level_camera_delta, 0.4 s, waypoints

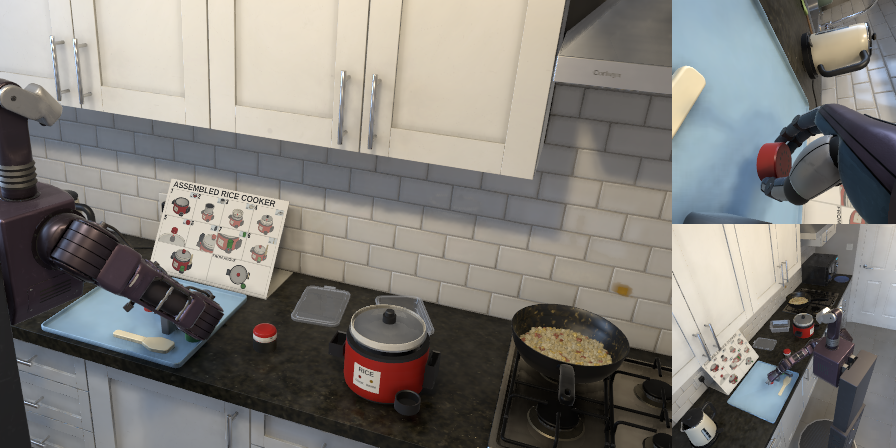R -456 925 1530, 31 87 39, -74 -4 67, 33, tips 13 17 104, 20 63 105, 6 63 105, -8 35 48, -18 34 43. Base. Camera 991, 2 40 92, 100 -5 0

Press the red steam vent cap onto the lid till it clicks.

R612419461500537500486t502521494i499488498m500489497r500500500l500500500 B500500500
